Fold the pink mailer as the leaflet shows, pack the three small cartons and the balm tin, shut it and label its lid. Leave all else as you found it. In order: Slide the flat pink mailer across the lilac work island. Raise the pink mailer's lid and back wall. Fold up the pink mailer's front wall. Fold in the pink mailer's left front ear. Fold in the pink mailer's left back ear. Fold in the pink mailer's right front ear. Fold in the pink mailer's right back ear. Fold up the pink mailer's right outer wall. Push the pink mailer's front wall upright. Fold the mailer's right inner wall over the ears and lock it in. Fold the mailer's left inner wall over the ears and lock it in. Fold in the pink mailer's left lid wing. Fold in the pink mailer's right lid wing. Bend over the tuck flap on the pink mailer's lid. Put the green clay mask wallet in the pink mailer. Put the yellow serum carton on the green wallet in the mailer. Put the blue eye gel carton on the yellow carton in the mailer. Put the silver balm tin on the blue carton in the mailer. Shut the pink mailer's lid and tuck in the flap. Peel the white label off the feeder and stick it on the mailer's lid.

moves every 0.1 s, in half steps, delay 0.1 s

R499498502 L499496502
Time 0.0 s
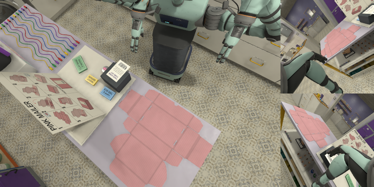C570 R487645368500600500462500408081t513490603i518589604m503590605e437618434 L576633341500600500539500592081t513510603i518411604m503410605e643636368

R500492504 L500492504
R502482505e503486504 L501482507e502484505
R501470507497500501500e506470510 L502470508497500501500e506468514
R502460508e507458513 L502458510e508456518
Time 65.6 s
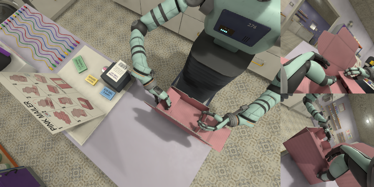C570 R514672295500589455579472445043t513510604i517567605m504564605e486649396 L557667277413504549549507587034t513484604i517437605m503437605e666687313

R502514501507506517500t500507500i500496500m500498500
R499510502506502514500m500499499 Lm498497500
R497510501507500513500 L499508502m498498500
R497512501507500513500t501506499i500494499m500497499
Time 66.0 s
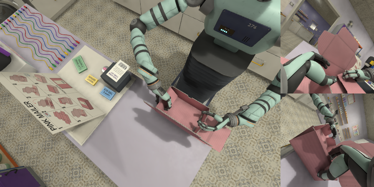C570 R513675295488591459580484442037t512515605i517565605m504562605e486647395 L557667277413504549549506587034t513484605i517437605m503437605e666687313

R499512502507500513500m500496500 L499508502501502503500
R499510502509500514500t501505499i500495500m500496500
R497508501511500513500t501505499i500496500m500496500 Lt487504498
R497510501512500511500t500506500i500495500
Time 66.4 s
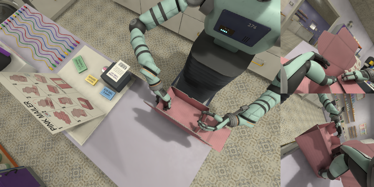C570 R512677296479591465581496442029t513519604i517561605m504559604e485645393 L557667277413503550550507586034t513484605i517437605m503437605e667687313

R497510501512500511500t500506499i500495499 Lm499498501
R497510501511500513500t501506499i500494499m500496499
R496512503510500512500t501506499
Rt501507498i500494499m500496499
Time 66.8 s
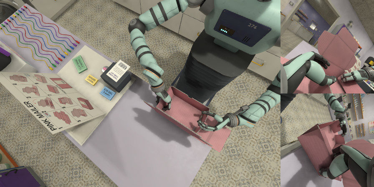C570 R512677296471591471581507442025t512521604i517559604m503558604e485642389 L558667277413503550550506586033t513483604i517437605m503437606e667687313

R496508503503500499500t501508498 Lt487505498m499499500
R494506503495500488500t501508498i501493499m500496499
R493506505488500480500t501509498i501492499m500495499 Lt487506498
R493504505483500477500t502510498
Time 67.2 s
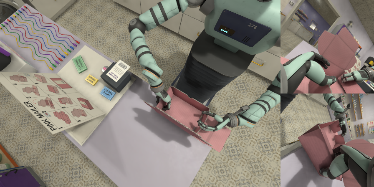C570 R512678296478592467581498442023t512523603i517559605m503558604e485644392 L558667277413503550550506586033t513483604i517437605m503437606e667687313

R493502505482500474500t502510498i500491498m501494499
R493502505482500474500t503513497i500487497m501491498
R494500503483500477500t503513497i500486497m501489497
R495500502490500485500t503514496i499485496m500488496
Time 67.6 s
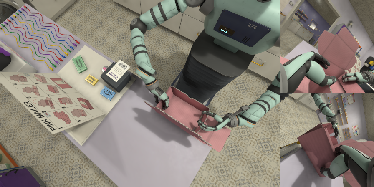C570 R512678297495589455579476444020t511525603i518558605m504557605e486650399 L557667277413503550550506586034t513484604i517437605m503438606e667687313

Rt504515496i499485496m500488496 Lm499498499
Rt504516495i499485495
Rt504517495i499485495m500488495
Rt503513496i500488496m500491496
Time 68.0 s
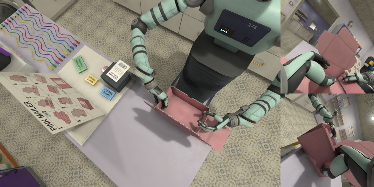C570 R511678297497589454579474444018t511526603i517557605m504556606e487651400 L557667277413503550550506586034t513484604i517437605m503438604e667687313

Rt501504499i500496499m500497499 Lt487505499
R498500499500500500500t500499500i500501500m500501500 Lm499497501
R502500496510500515500t500499500 Lt487505499
R505504496525500529500
R506506494530500537500 Lm499498501
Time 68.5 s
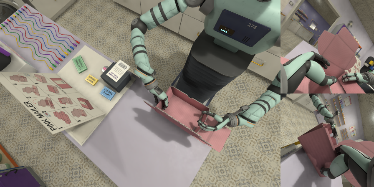C570 R511678297489591460580484443023t511524603i518560605m504559606e485646395 L557667277413503550550506586035t512485605i517437605m503437605e667687313

R504506493529500536500t502503500i500495499m500496498
R502502496517500523500t503518495i500486496m500491497
R500500500507500508500t505531487i499477492m500488495
Rt505534483i499476491m500488496
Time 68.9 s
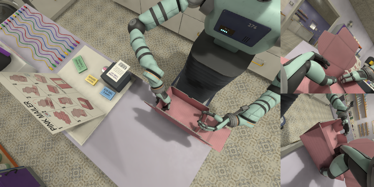C570 R511679296470592475581511442018t512525603i518556605m504555605e484640388 L557667277413503550550506586035t512485605i517437605m503437606e667687313

R500498500499500497500t504531485i500480492 Lt488503498
R500496500492500489500t505532483i501479491m500490496
R499496502484500478500t505529485i500481492 Lm499497500
R499496502480500474500t503524490i498485495m500494498 Lt488504498
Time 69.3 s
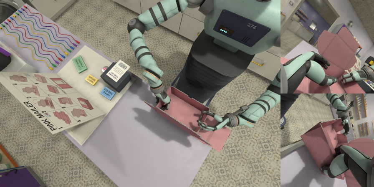C570 R511679296475593471581504442013t512528603i520554604m503553604e484643392 L557667277413503550550506586034t513484605i517437605m503438606e667687313

R499494502480500474500t504527487i498483493m501492497
R497494501480500474500t505529485i500480492m501490496 L500508500
R497496501480500474500t506530484i499479490m501488494
R500496500486500484500m500487494 Lm499496500
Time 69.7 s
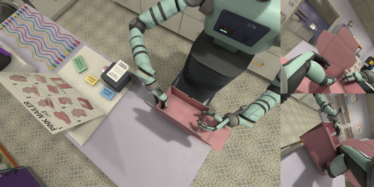C570 R510678297494591458579479443012t510530602i519554605m504555606e486649399 L557667277413503550550506586033t513484604i517437605m503438605e667687313

Ri496479490
Rt505528485
hold
R504496500501498498500
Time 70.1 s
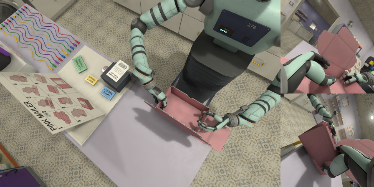C570 R510678297498589454578473443010t512530602i526552604m503554605e487651400 L557667277413503550550506586033t513484604i517437605m503438605e667687313

Lt488505498
Rt503517493i492486494m500493497
Rt500502500i499499500m500499500
R506498497505498507500t500501500i501500500m500499500
